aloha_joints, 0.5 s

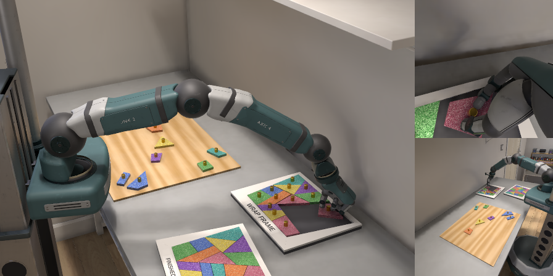R joints 4 70 53 36 34, 776 -21 26, -16 34 -93, 80 -50 -32, 12, tips 19 14 125, 20 43 117, 5 40 64. Torso joints 628. Base. Camera 302 -1335 985, 8 88 -46, 99 -11 -4
[0.073, 1.220, 0.925, 0.628, 0.586, 0.13, 0.019, 0.014, 0.125, 0.020, 0.043, 0.117, 0.005, 0.040, 0.064, 0.628, 0.000, 0.000, 0.000]

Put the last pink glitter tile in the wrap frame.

[0.074, 1.218, 0.927, 0.628, 0.586, 0.00, 0.020, 0.025, 0.125, 0.020, 0.039, 0.114, 0.005, 0.040, 0.064, 0.628, 0.000, 0.000, 0.000]
